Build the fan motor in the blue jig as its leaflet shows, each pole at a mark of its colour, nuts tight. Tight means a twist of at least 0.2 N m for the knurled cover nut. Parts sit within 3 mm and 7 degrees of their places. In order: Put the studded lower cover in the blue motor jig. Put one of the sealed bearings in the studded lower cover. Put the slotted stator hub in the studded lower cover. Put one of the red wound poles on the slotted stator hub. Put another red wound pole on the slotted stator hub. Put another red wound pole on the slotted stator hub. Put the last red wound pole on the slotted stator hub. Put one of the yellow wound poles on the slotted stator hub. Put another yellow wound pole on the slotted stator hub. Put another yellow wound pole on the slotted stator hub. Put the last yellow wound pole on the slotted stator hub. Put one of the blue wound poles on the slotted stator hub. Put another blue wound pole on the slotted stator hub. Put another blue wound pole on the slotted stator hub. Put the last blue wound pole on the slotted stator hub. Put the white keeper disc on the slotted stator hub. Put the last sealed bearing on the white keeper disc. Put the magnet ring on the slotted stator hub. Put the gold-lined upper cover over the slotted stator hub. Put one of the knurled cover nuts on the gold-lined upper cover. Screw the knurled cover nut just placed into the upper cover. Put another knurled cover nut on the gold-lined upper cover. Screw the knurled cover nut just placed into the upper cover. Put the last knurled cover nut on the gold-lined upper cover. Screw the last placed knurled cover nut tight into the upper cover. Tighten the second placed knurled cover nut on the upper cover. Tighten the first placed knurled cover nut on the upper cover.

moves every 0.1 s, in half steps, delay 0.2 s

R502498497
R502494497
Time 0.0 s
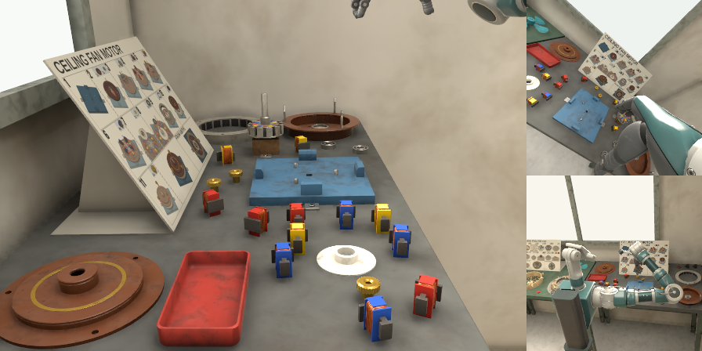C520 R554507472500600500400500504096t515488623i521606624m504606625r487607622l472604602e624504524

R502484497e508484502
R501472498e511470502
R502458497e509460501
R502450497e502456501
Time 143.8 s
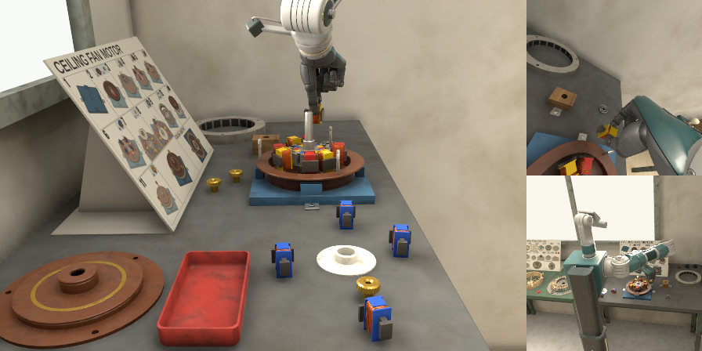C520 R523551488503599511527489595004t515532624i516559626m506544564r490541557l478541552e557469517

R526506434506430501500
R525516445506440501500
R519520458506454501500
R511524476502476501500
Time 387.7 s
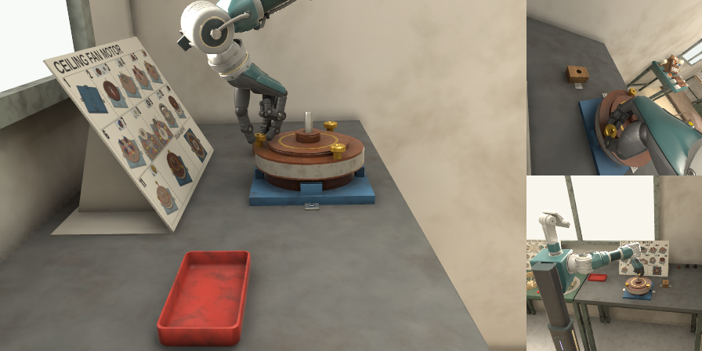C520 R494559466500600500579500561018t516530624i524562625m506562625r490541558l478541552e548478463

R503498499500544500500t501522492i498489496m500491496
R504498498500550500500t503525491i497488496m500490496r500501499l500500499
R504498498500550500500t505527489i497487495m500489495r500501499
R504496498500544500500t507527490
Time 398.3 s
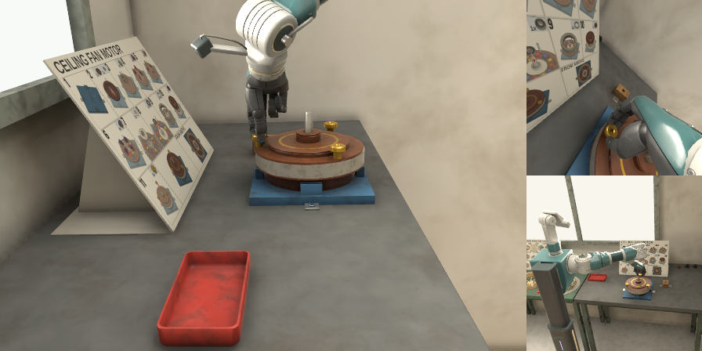C520 R494559466500600500496500600016t513531624i524562625m507561626r491541558l479540553e561473473

hold
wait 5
R499498497500516500500
R499498497500528500500
R499498497500524500500
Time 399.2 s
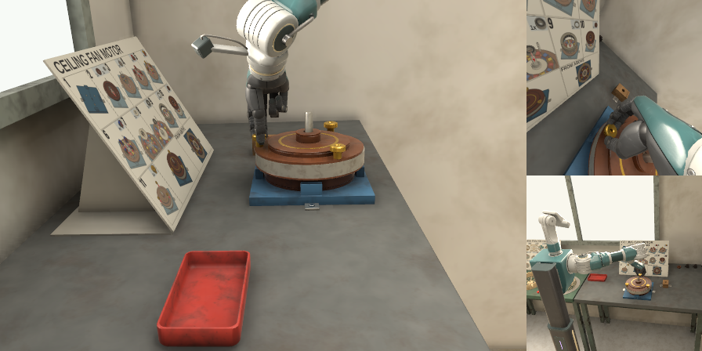C520 R494559466500600500496500600016t515530624i525562625m507561626r491541558l479541553e561473472

hold
hold
Rt511523492i498490497m499488495
Rt505508498i499497499m500496498
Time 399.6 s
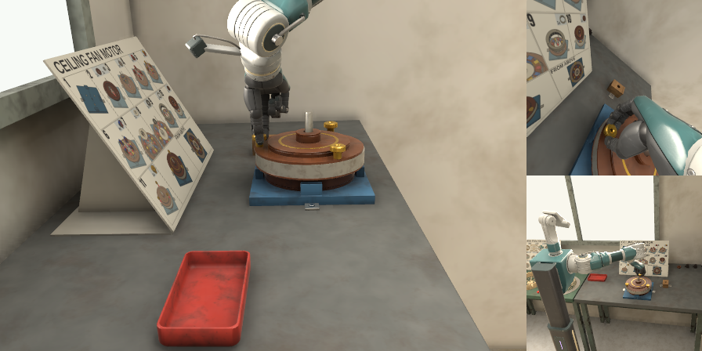C520 R494559466501600500509500600016t515530624i525562625m507561626r491541558l479541553e559473471

Rt500499500i500501500m500501500
Rt500499500i500501500m500501500
Rt501498500i500502500m500501500
Rt501498500i500502500m500502500
Rt501495500i500505500m500506500r500500501l500500501
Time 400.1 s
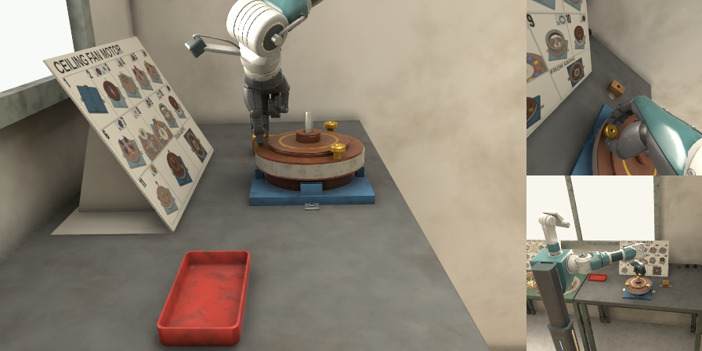C520 R494559466501600500509500600020t513528624i525563625m507563626r491541558l479541553e559473471

Rt501492500i499510500m499512499r500499504l500500503
Ri499508500m499509499
Rt501496500m499505499r500499504l500500503
R502498501t500499500r499501503
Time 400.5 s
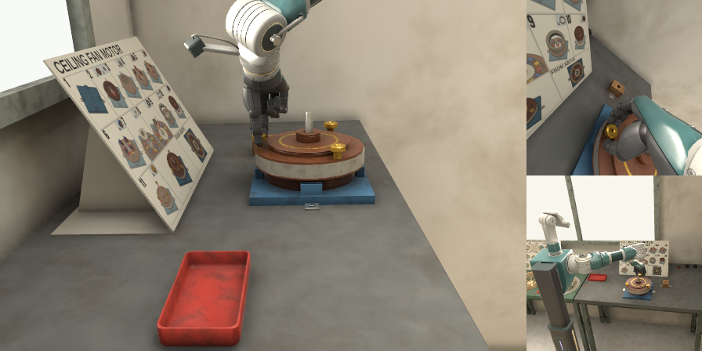C520 R493559466500600500509500600035t515522625i524571625m507572626r491540561l479540555e559473471

Rm500499500r499500503l500500502
hold
Rr500500502
Rl500499501
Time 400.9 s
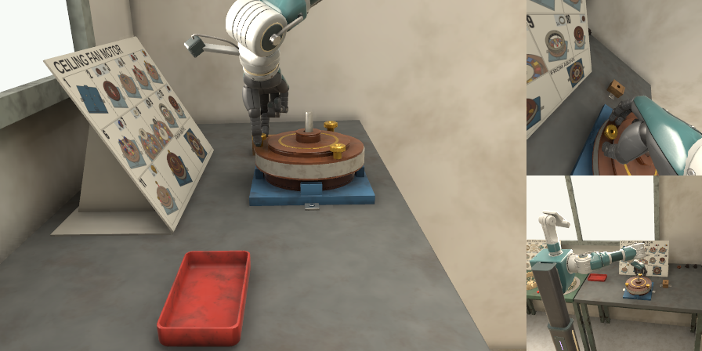C520 R493559467500600500509500600039t515519624i524574625m506574625r490540565l478540558e559473471

hold
R505490496e498488499
R508470493502504501500l501500501
R519456488501510503500l501500501
R533452479500516500500
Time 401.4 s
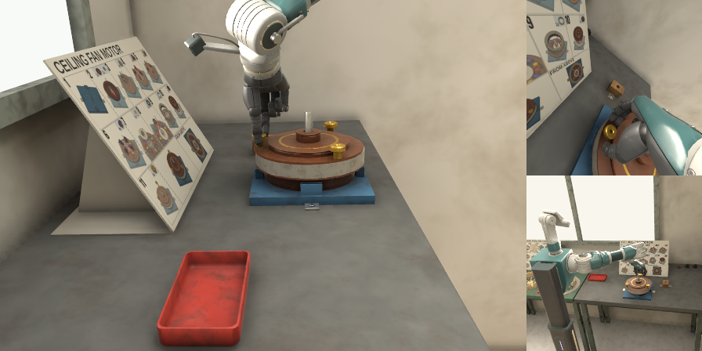C520 R494558466500600500510500600039t515519624i524574625m506573625r490540566l478540559e559473471

R548448468500524500500
R563448455500532500500
R571458449500538500500
R573478450500538500500
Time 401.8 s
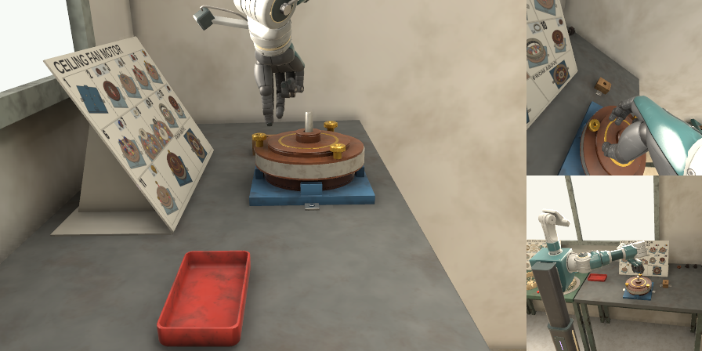C520 R501548461499600500523500597039t515519624i524574625m506573625r490540566l479540559e562469473

R572506451498538499500
R574534452499538497500
R567550456499534497500
R554554462501528498500
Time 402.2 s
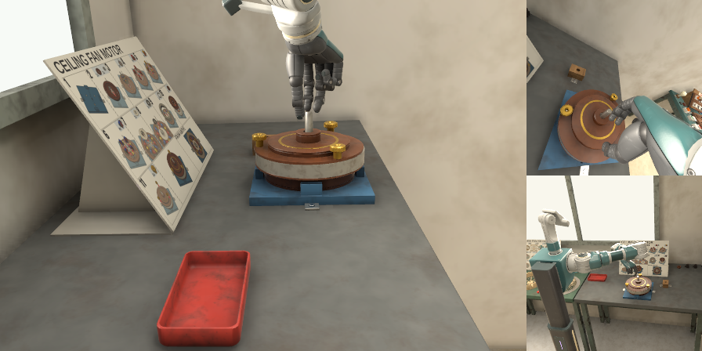C520 R518546450499600500552500586039t515519624i524574625m506573625r490540566l479540559e565470475

R538550474500520500500e493514496
R522544485498512499500e493510496
R509530492e497508498
R505514496
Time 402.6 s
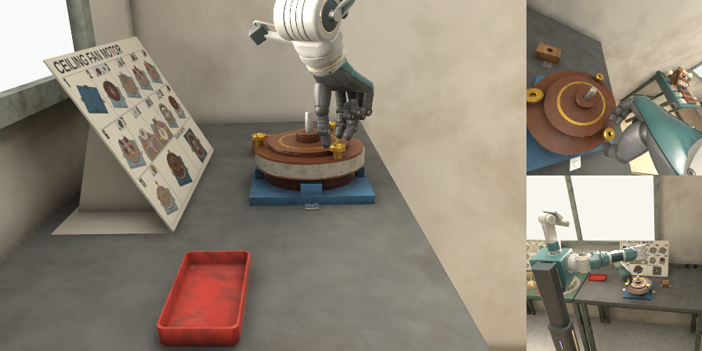C520 R526557445500600500564500577039t515519624i524574625m506573625r490540566l479540559e563474474

hold
R501502498
hold
R501502498500506500500t500506500i500496500m500495500
R500502500499520502500
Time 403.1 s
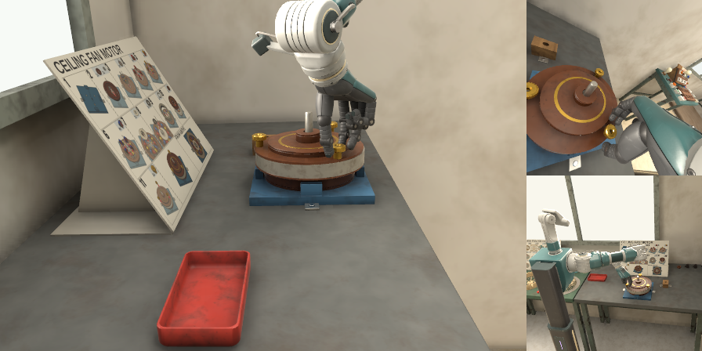C520 R526559444500600500565500576039t515519624i524574625m506573625r490540566l479540559e562475473

R498502499499524502500i500496500m500495500
Rt500505500i499495500m500495500
Rt500504500m500495500
R502502497t500504500i499495500m500495500
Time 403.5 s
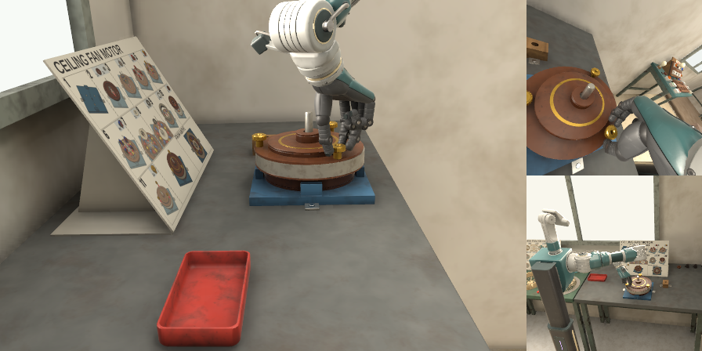C520 R526559445500600501573500568030t515525624i524571625m506568625r490540566l479540559e562475473

Rt500499500i500495500m500495500
Ri500495500m500495500
R501502498500508500500t500507498i500497499m500498499
R499502497500520500500t501519495i499492498m500494497r500500498l500500498
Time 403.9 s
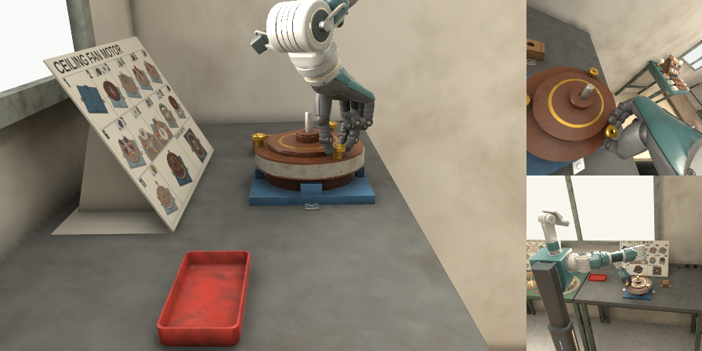C520 R526559445500600501573500568024t515526625i524569626m506563625r490540566l479540559e562475473

R499502497499530502500t502524492i498490497m499491495r500500497
R501500498499536502500t503522493m499490495l500500497
R503500499500538500500t504521493i499492498m499486494r500500497
R503498499500538500500t506522492r500500497l501501498
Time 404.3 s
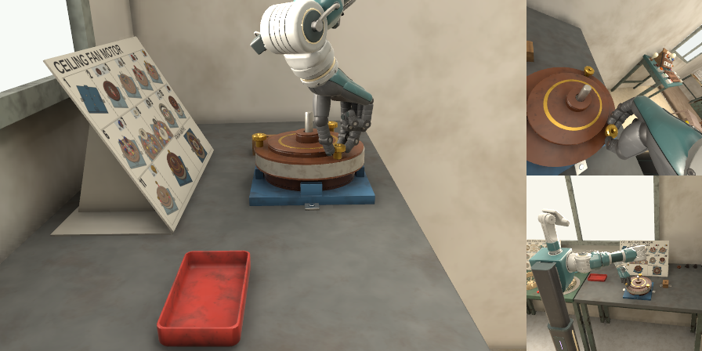C520 R526559444500600501581500558018t513531624i524564624m506563625r490540565l479540558e562476473

R503498499500530500500t507524492l501501498
R504500498500516500500t508525491i498493497m499485493r500500497l500501498
Rt509527490i498493497m499484493l500500498
hold
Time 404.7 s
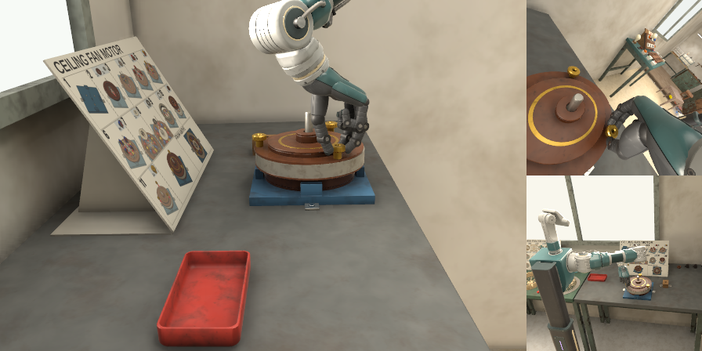C520 R526559445500600501594500535017t511530624i524561624m506563625r490540561l479541555e563477473

Rt509529488i499492497m500483492r500501498l500501498
Rt513527489r500501498
Rt512526490
R502498497t510525490
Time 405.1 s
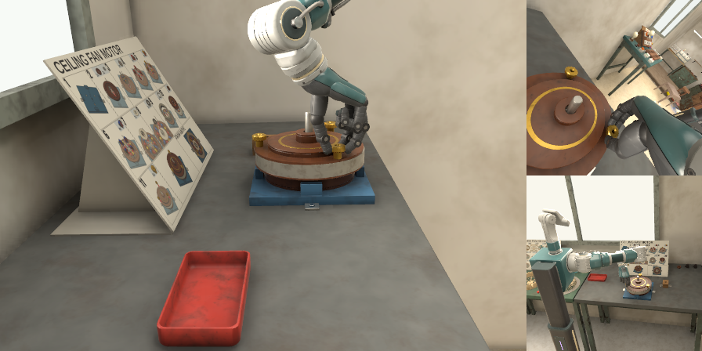C520 R526559445500600501594500534016t516531624i523561624m506563625r490541559l478541553e563477473

Rt505523491m499485494
Rt503522491m499486494
Rt501520492
hold
